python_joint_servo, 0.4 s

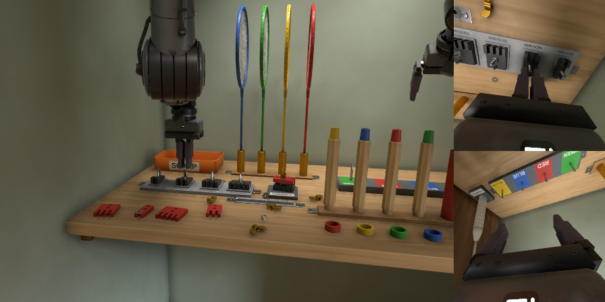R joints -2 18 1 123 -70 -79 88, 460 -256 268, 57 -8 -82, 16 99 2, 94. L joints 5 2 19 82 -18 -88 -1, 444 364 69, 0 0 -100, 0 100 0, 11. Torso joints 533. Base. Camera -450 80 318, 96 18 -22, 19 -98 1
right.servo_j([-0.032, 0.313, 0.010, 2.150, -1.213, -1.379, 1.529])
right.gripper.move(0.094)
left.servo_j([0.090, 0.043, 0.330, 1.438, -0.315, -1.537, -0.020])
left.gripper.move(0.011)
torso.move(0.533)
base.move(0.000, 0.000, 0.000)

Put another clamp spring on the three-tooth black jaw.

left.servo_j([0.090, 0.046, 0.326, 1.426, -0.313, -1.526, -0.019])
left.gripper.move(0.000)
